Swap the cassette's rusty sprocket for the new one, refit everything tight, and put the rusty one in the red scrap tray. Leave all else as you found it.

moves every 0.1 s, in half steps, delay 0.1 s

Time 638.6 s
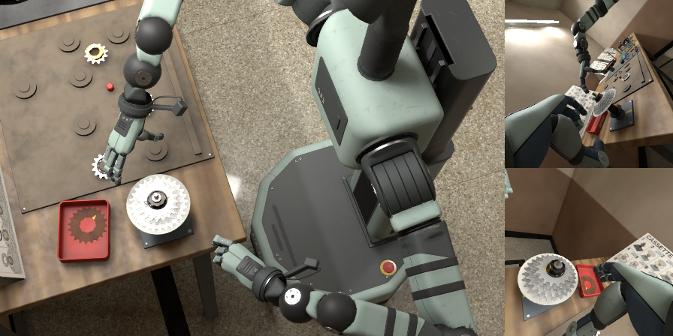C568 R450860405518597484434500425081t512480598i517599599m503597601r489596599e477805500 L495862350462588529570548446031t513491591i513431591m505463562r492466556e595844305

R494520598500496502500t500504502i500489505m500495502r500495502
R493536594503492504500t500506503i500494503m500496501r500497501
R494552586503488508500t500508504i500496502m500497501r500498500
R495562580504486510500t500507503m500497501r500498500
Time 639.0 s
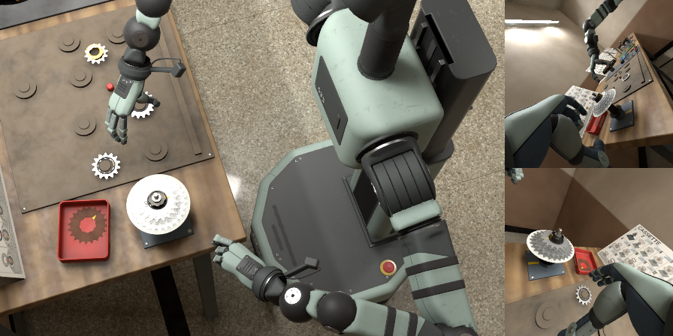C568 R448867426517597485437499422081t512486601i517588605m503589605r489588602e484812517 L495862350462588529570548446031t513491591i513431591m505463562r492466556e595843305

R494566574503486508500
R495566570503486508500m500499500
R498560561503488508500t500511502i500495501m500496500
R498546547503492506500t500501501i501502500m500499500
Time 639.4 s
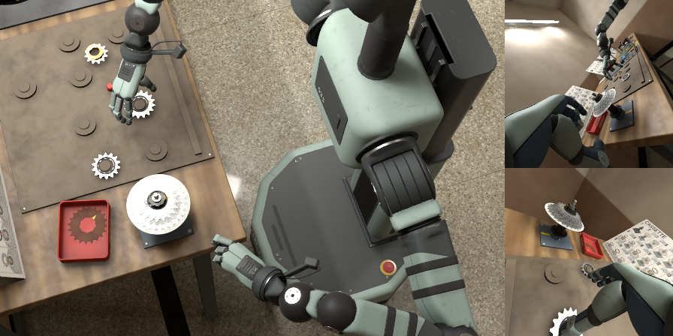C568 R447881442512599489446497416081t512492604i517584606m503586605r490586602e489819526 L495862351462588529570548446031t513491591i513431591m505463562r492466556e595843304

R499526529503494504500t500499500
R500510512m500502500
Ri500504499
hold
